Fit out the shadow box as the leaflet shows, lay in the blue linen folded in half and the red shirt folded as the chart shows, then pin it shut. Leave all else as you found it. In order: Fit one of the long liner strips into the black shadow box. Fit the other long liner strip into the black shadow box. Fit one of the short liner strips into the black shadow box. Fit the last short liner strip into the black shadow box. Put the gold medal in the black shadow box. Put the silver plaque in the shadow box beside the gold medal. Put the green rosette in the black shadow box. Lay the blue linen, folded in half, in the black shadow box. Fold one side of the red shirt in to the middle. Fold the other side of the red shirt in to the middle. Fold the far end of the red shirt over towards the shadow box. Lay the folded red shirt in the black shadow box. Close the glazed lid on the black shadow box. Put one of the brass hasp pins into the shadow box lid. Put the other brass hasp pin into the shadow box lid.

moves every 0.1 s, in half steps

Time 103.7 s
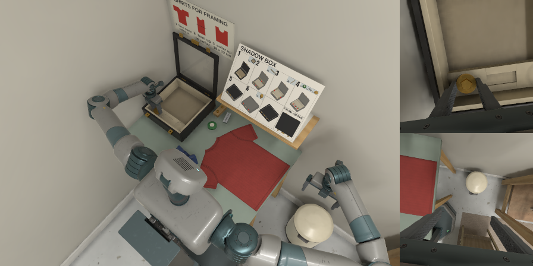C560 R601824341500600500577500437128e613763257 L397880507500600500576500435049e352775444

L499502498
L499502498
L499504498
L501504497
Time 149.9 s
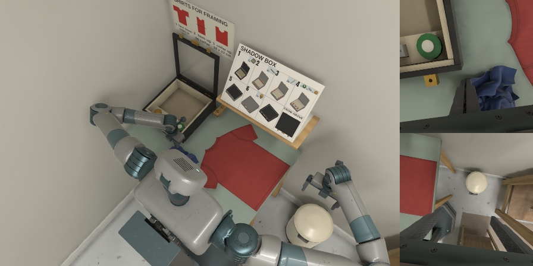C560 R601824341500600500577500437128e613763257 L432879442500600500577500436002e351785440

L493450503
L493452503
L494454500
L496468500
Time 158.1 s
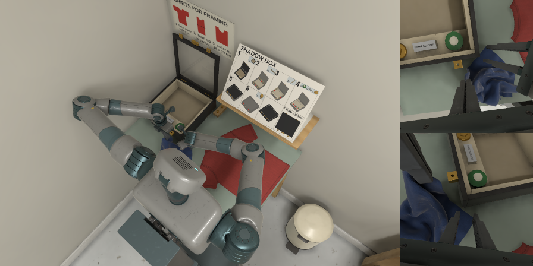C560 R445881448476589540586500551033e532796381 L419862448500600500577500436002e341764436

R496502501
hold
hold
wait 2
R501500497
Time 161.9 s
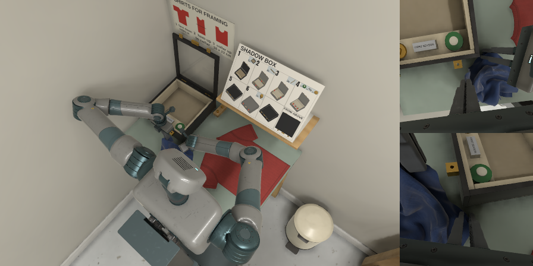C560 R445889448475588541585500553014e530801379 L419862447500600500577500436002e341764436

R499502496500500500496
hold
R500500496500500500497
hold
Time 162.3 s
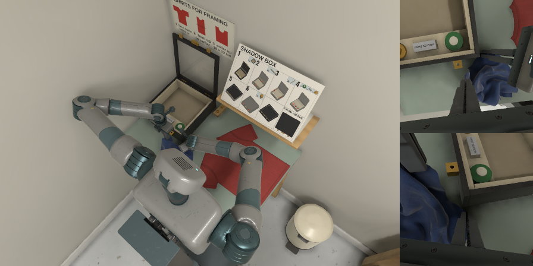C560 R445889448475588541585500553004e530801379 L419862447500600500577500436002e341764436

R499502496500500500505
hold
R501502497500500500497
hold
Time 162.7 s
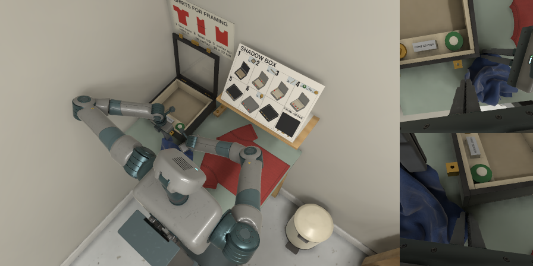C560 R444889448475588541585500553003e530801379 L419862447500600500577500436002e341764436

hold
R501502497500500500504
R501502497500500500495
hold
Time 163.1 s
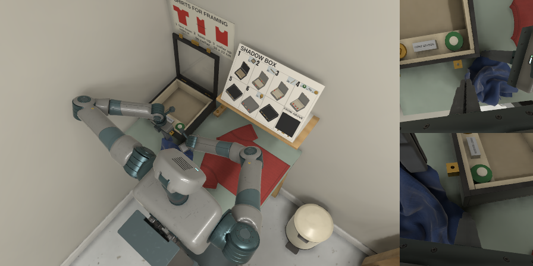C560 R444889448475588541585500553000e530801379 L419862447500600500577500436002e341764436

R501502497
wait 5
R500490496
R502482493
R501474491
R501470491
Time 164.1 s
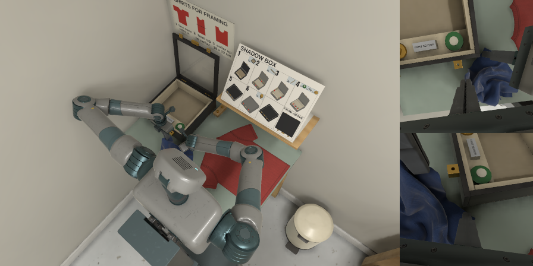C560 R445887448475588541585500553000e531800380 L419862448500600500577500436002e341764436

R498468490500498500500
R499470492
R500480494
R499490496
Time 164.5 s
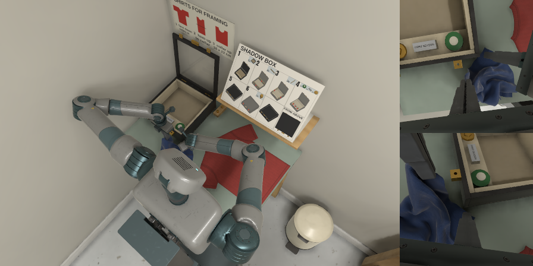C560 R444882447475588541585500553000e533797381 L419862448500600500577500436002e341764436

hold
hold
hold
R500500500503510501513
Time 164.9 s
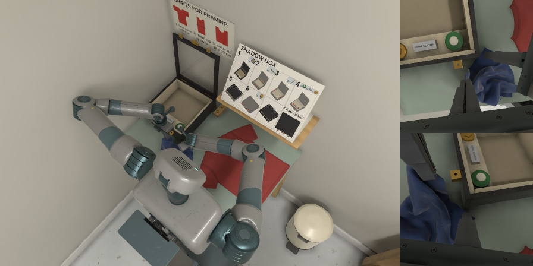C560 R444882447475588541585500553000e533797381 L419862448500600500577500436002e341764436

R500502500505520502527
R498504501508528503500
R498506501510530505513
R499506503510528505500
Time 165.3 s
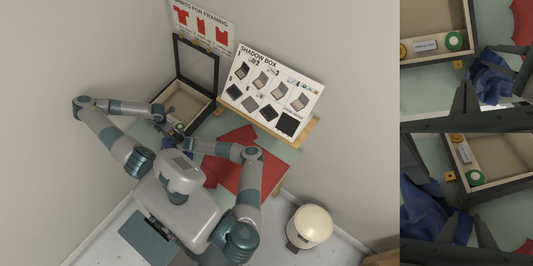C560 R444883447480585548592500539040e531801379 L419862448500600500577500436002e341764436

R501506502510528505514
R501504502510528503500
R500504500510528503500
R500502500507520502500
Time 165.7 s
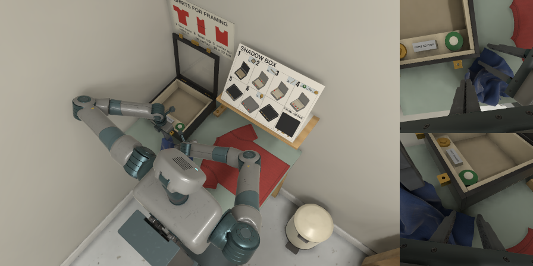C560 R444885448487582555597500523054e528807377 L419862448500600500577500436002e341764436

hold
hold
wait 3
R499498496
R498502494
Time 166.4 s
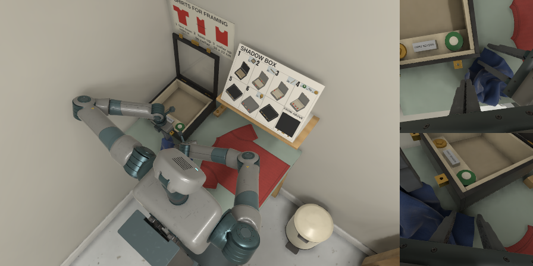C560 R444885448488582556598500521054e527808376 L419862448500600500577500436002e341764436

R497504493500498500500
R498508490
R498508490500496500500
R499510492
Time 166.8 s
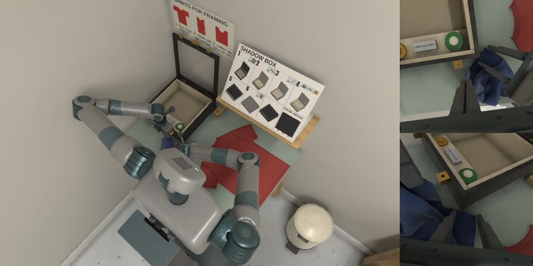C560 R444886447488582556598500522054e527809376 L419862448500600500577500436002e341764436

R500510494
R500512496
R500512496
R499510498
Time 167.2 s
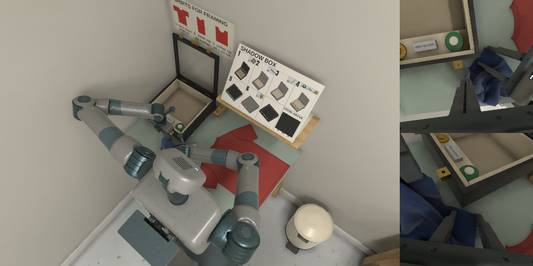C560 R444889447487582556597500522054e527810375 L419862448500600500577500436002e341764436

R499510498
R501498497
hold
hold
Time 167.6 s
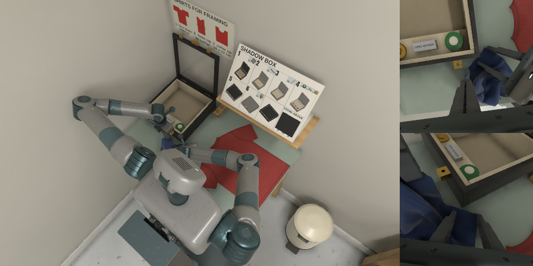C560 R443889447487582556597500523054e527810375 L419862447500600500577500436002e341764436

hold
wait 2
R499498498
hold
R499500498502500499493
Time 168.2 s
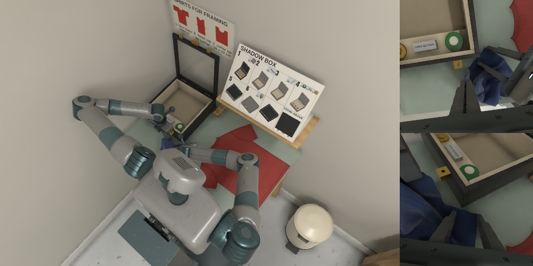C560 R443889447487582556597500522053e527810375 L419862448500600500577500436002e341764436

hold
R501502497
hold
R501502497500500500494
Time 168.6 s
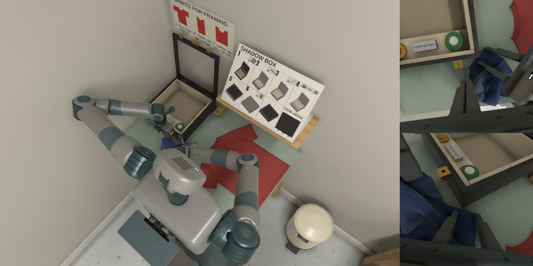C560 R443889447487581557597500523041e527810375 L419862447500600500577500436002e341764436

hold
R501502497500500500494
hold
R501502497500500500493
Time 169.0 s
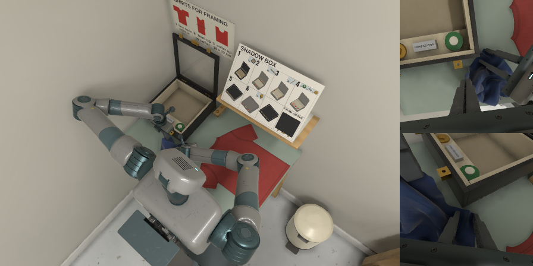C560 R443889447487581557597500523028e527810375 L419862447500600500577500436002e341764436

hold
R501504497500500500495
hold
R501502497500500500493
